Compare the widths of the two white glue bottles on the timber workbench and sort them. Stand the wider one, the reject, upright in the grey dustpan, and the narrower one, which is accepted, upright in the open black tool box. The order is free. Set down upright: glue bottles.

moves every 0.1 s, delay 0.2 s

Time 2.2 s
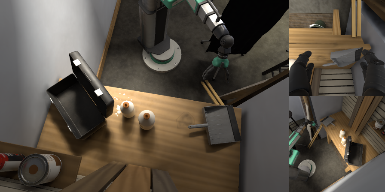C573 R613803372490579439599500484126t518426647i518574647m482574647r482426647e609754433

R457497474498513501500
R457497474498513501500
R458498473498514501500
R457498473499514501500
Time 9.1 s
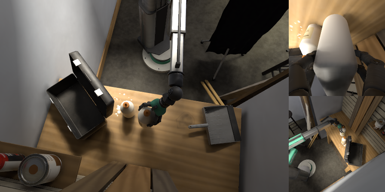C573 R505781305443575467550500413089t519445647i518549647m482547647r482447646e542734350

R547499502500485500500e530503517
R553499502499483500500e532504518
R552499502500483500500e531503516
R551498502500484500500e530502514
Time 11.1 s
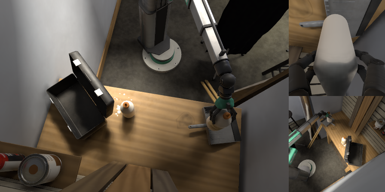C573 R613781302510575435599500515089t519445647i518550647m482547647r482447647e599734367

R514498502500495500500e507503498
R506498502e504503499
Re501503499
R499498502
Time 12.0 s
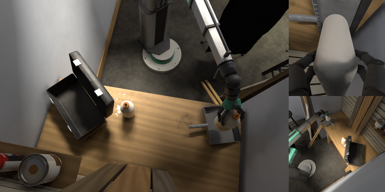C573 R622781302517575437597500526089t519445647i518550647m482547647r482447646e605734365

R500524502e500522499
R500524502e500522499
R500522502e500522500
R499521502e499522501
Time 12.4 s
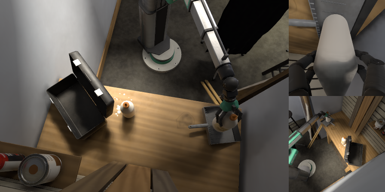C573 R622791302517576437597500526089t519445647i518550647m482547647r482447647e605744365

R499518502e499521503
R499510503e499515504
Re500507501
hold
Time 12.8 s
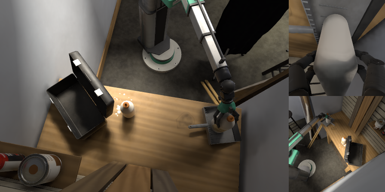C573 R622799302517576437597500526089t519445647i518550647m482547647r482447646e605752365

hold
hold
hold
R500502501t500514500i500478498m500479498r500523499
Rt500501500i500500501m500500501r500500501
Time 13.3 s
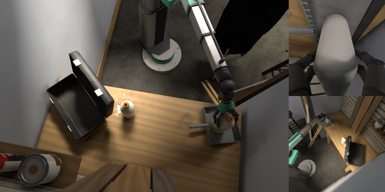C573 R622799302517575437597500526089t519445647i518550647m482547647r482447647e605752365

Rt500499500i500501500m500501500r500499500
Rt500498500i500503500m500503500r500499500
Rt500498500i500503500m500503500r500499500
R501500502t500496500i500507500m500511500r500495500
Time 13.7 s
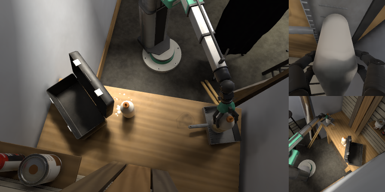C573 R622800302517575436597500526095t519441647i518552647m482549647r482443646e605753365

Rt500491500i500512500m500515500r500489500
Rt500492499r500489500
Rt500498499r500495500
Rt500502500r500502500
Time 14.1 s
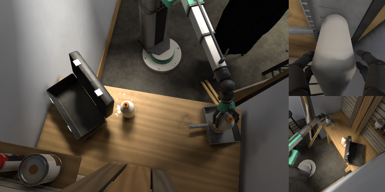C573 R622800302517575436597500526112t519433647i518561647m482561647r482434646e605753365

Rt500503500r500504500
Rr500503500
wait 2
R497500510t500497500i500504499m500503499r500497500
R493499523
R490498537500503497500
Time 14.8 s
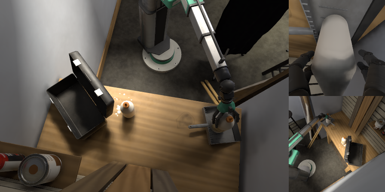C573 R622800302517575437597500526114t519435646i518564647m482565647r482435647e605753365

R487498544500508493500i500501500
R483496544501517487500m500501500
R479495539501524482500
R475494533501527479500
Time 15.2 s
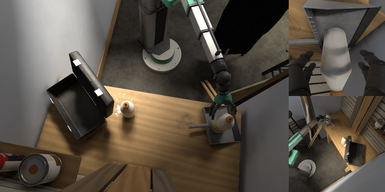C573 R617799319517574435598493517120t519432646i518568646m482567646r482432646e599753386

R472495529501528479500
R469495525501528479500
R467495521500528479500
R464496518500528478500
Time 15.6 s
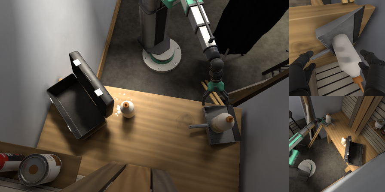C573 R607797332512571430592466482120t519432646i518568646m482568646r482432646e593753399

R463497515500527478500
R461497512499527479500
R460497511499528479500
R460497510499528479500
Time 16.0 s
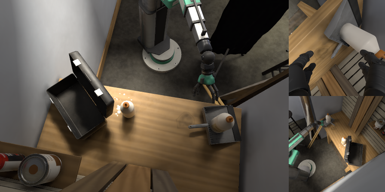C573 R589795341504567426556437446120t519432646i518568646m482568646r482432646e581753412

R459498508498527479500
R458498506497527479500
R458498506497527479500
R458498505496527479500
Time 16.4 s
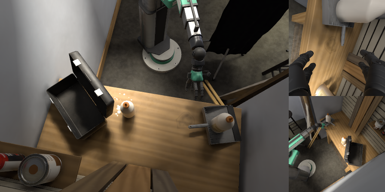C573 R571794345495566425508425434120t519432646i518568646m482568646r482432646e570753416

R458498504495527480500
R458498504495527480500
R457498504494527479500
R456498504493527479500
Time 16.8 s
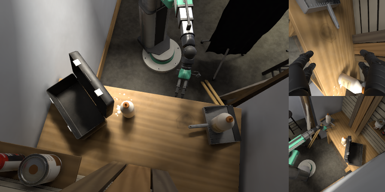C573 R554793347486564425464426443120t519432646i518568646m482568646r482432646e562753418

R456498503493527480500
R457498503492527480500
R457498503491527480500
R457498504491527481500
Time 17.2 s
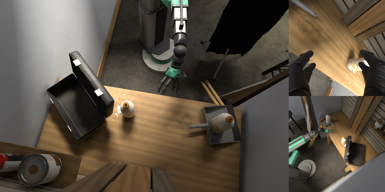C573 R532792349474563427421442478120t519432646i518568646m482568646r482432646e548753419

R456498504490526481500
R456497504489526481500
R457497503489526482500
R462498503490523484500
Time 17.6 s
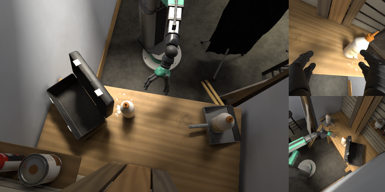C573 R512791350464561430407469520120t519432646i518568646m482568646r482432646e537753418

R468498502491519487500
R477498502493514490500
R485499501495510494500
R493499501498505497500
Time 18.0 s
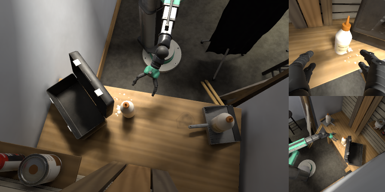C573 R498790352456560433414492550120t519432646i518568646m482568646r482432646e530753417

R498500500
hold
hold
hold
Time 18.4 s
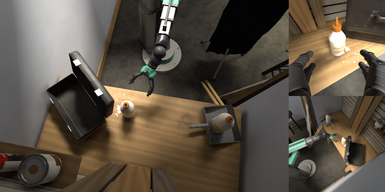C573 R493790352454560435418500558120t519432646i518568646m482568646r482432646e527753417

R500504500e501504500
R500513500e500512500
R500521500e500519499
R500526500e500522499
R500528500e499522498
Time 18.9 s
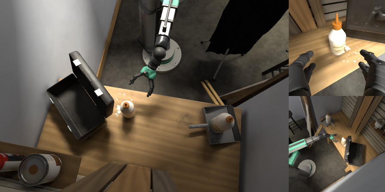C573 R493795352454560435418500557120t519432646i518568646m482568646r482432646e527758417

R500527500e499522498
R500522500e501521500
R500515500e502519502
hold
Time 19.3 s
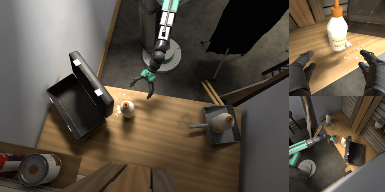C573 R493805352455561436418500557120t519432646i518568646m482568646r482432646e527766416

hold
hold
hold
R494500492
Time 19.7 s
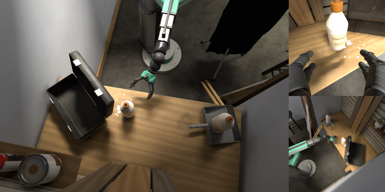C573 R494807352454560435418500557120t519432646i518568646m482568646r482432646e527770417

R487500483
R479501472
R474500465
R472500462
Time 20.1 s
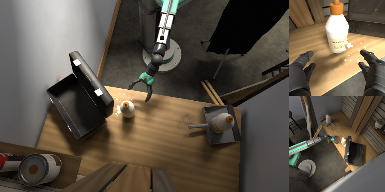C573 R490808347454560435418500557120t519432646i518568646m482568646r482432646e525770413

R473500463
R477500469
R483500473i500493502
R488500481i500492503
